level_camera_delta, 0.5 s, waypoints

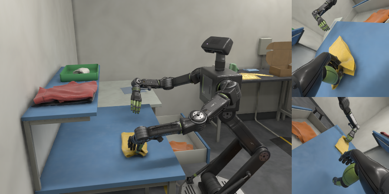R -75 670 1702, -16 96 -23, 18 -20 -96, 57, tips 15 11 125, 21 83 125, 4 83 125, -13 83 121, -28 86 109. L -63 736 1243, -22 97 13, 6 14 -99, 3, tips 18 -48 116, 21 -64 123, 4 -68 123, -13 -72 121, -28 -74 110. Base. Camera 1574, 0 31 95, 100 1 0

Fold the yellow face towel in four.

R500500500500500500501t500500500i500500500m500500500r500500500l500500500 L500500505505501501522t497522508i500496502m500501502r500503500l500503500 B500500500
